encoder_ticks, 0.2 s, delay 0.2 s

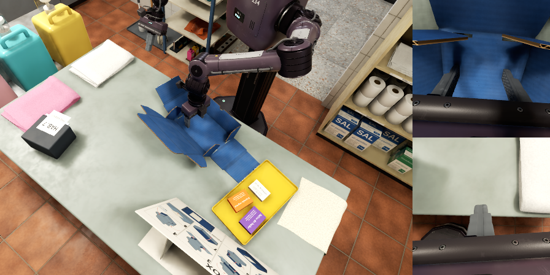R joints 118 66 -113 127 -65 -7 128, 479 -210 979, 44 16 -89, 36 -93 1, 0. L joints 110 30 -124 97 -64 14 -111, 499 155 875, 0 0 -100, -100 -7 0, 69. Torso joints 690. Base. Camera 916 622 1749, -39 -36 -85, -78 62 9
3391,2802,768,3495,1313,1969,3508,0,3297,2388,639,3149,1315,2208,787,69,690,0,0,2048

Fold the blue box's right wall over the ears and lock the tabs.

3444,2857,801,3397,1244,2154,3239,0,3265,2311,662,3074,1309,2223,838,70,689,0,0,2048
